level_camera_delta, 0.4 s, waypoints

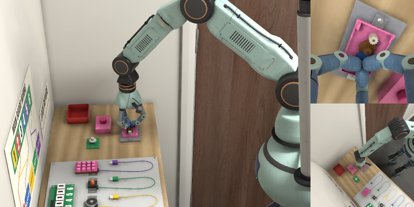R -101 1024 1541, 1 100 0, -100 1 4, 3, tips 0 -10 132, 8 5 132, -8 5 132. Base. Camera 1050, 0 52 86, 100 1 0

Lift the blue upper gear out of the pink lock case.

R500485499500500500497t500506496i492496493m508495494 B500500500
